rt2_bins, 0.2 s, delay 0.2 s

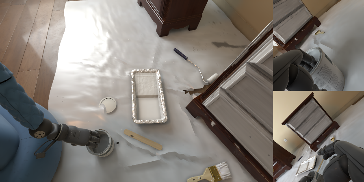R 433 -79 370, -54 81 -20, 84 53 -13, 96, tips 17 -13 122, 29 106 123, 6 107 125, -18 107 121. L 329 297 90, 14 8 -99, -85 -49 -16, 39, tips 17 -20 123, 26 -75 125, 6 -76 124, -15 -75 121. Camera 552 329 761, -26 43 -87, 83 56 3

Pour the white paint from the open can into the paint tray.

0 128 128 128 128 128 128 0 128 128 128 128 128 128 128 128 128 128 128 128 128 128 127 128 128 128 211 129 113 124 127 136 126 128 131 127 128 128 128
